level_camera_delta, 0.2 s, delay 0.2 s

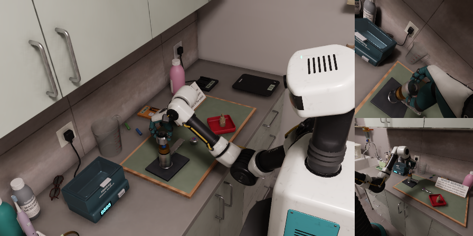R -117 846 1054, 0 100 1, -86 -1 52, 39, tips 15 20 124, 25 74 125, 5 73 125, -10 43 56, -22 42 51. Base. Camera 1022, -4 59 81, 100 7 0

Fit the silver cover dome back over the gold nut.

R502515500500500500486t505544482i497475493m500477492r500500500l501499501 B500500500
